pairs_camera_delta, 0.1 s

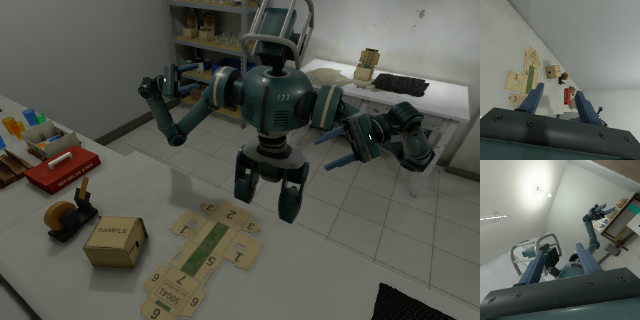R -150 -279 899, 89 -9 -45, 2 99 -15, 59. L 208 -15 664, -91 41 5, -42 -89 -19, 60. Base. Camera 782, 0 -79 -62

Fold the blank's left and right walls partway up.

R: position x=-4 y=+7 z=-17 rotation rx=+6.5 ry=+5.6 rz=-4.6 | L: position x=-9 y=+14 z=+7 rotation rx=+5.8 ry=+0.0 rz=-0.1 | base forward=+0 left=+0 turn_left=+0.0
